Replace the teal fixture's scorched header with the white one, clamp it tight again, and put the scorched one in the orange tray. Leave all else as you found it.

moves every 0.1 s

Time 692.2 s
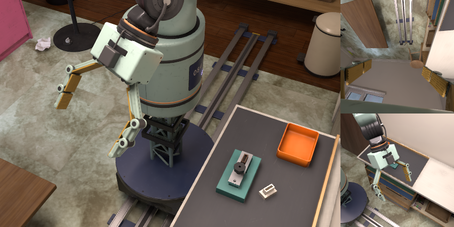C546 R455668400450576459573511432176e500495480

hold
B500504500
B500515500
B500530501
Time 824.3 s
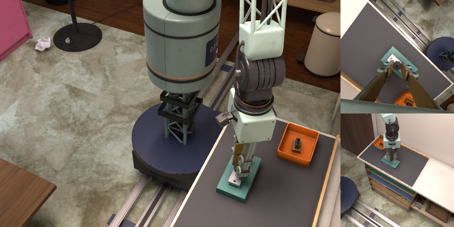C546 R551724418500600500494500600030e542530463

R501499500500540499500
R501499500500540499500
R501499500500541499500
R501499500500538499500
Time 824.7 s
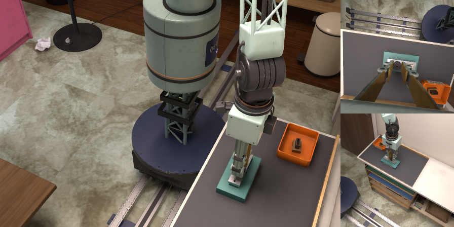C546 R551724418500600500545500589030e542530463

R501499500500533499500
R501499500500530499500
R501499500500529499500
R501499499500523499500
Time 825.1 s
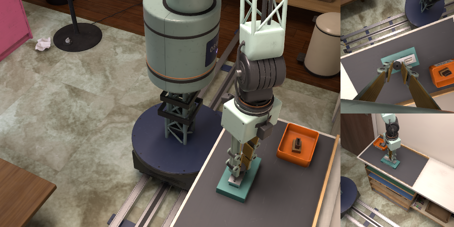C546 R551724418499600500584500554030e543530463

hold
hold
hold
R500499500500502499517
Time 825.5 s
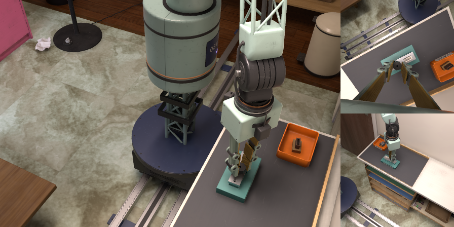C546 R551724418500600500588500547030e542530463

hold
hold
hold
R500500500500501500500
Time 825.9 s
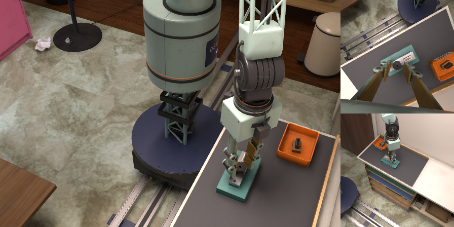C546 R551724418500600500589500546048e542530463

hold
hold
hold
R500491500
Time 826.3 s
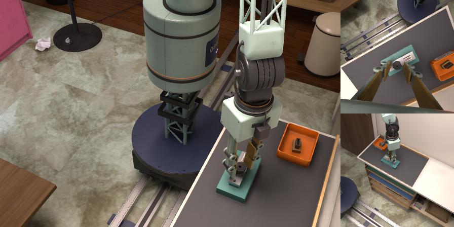C546 R551723418500600500589500545048e542530463

R500483499499500500532
R501478498494500499500
R502480496489499498500
R501480495485499497500
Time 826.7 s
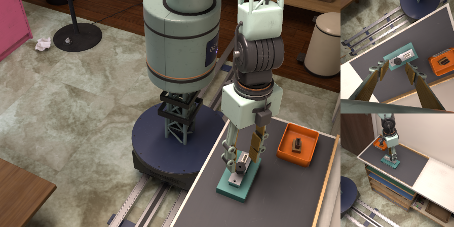C546 R552716417502600492589502546065e541523470

R501482494483500497500
R501483493483500497500
R502483494483500496500
R501483494483500496500
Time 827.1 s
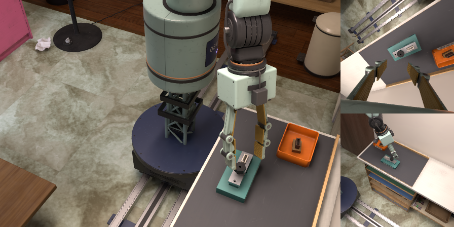C546 R552707414507593465589510544080e539516478

R502483493483500495500
R502485493485500496500
R501487495487500496500
R501491496490500497500
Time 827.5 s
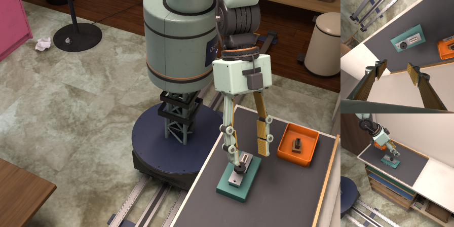C546 R553701411512584448590513542080e538514481

R500494497494500498500
R501498498497500499500
hold
hold
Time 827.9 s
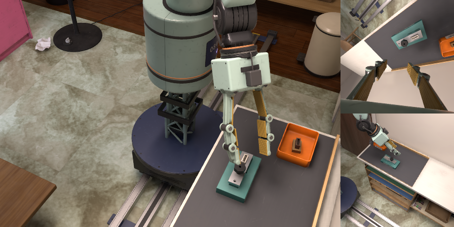C546 R553699411514581443590514541080e538515480

hold
hold
hold
hold
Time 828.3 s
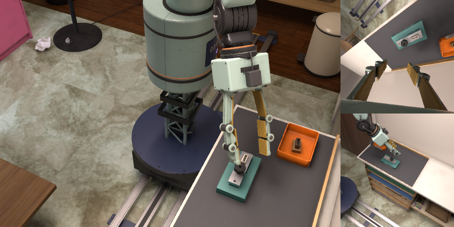C546 R553700411514581443590514541080e538515480

hold
hold
hold
hold
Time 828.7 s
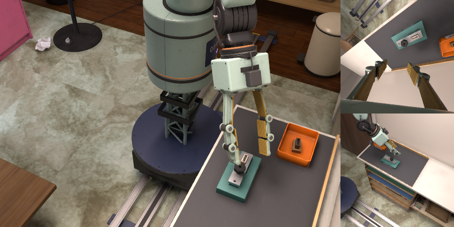C546 R553700411514581443590514541080e538515480

done
